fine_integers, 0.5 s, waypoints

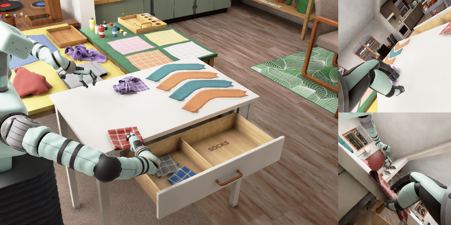R 521 -173 854, 11 76 -64, 9 64 77, 29, tips 13 18 104, 18 58 105, 4 59 105. L 512 228 961, 25 -7 -96, -93 24 -26, 23, tips 13 -22 105, 18 -57 105, 3 -57 105. Base. Camera -34 -1321 1853, 46 70 -55, 84 -54 2
52064,-17297,85442,1944,27844,12968,2863,1279,1771,10442,1766,5843,10521,392,5945,10530,51214,22845,96084,-18109,23474,-3175,2255,1271,-2170,10468,1762,-5682,10503,331,-5687,10529,0,0,0

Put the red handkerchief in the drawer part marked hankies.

52002,-17852,85636,1944,27845,12971,1273,1288,2503,10448,1765,4890,10527,330,4988,10535,51214,22841,96081,-18110,23475,-3174,2240,1268,-2179,10468,1759,-5677,10504,341,-5765,10484,0,-15,0
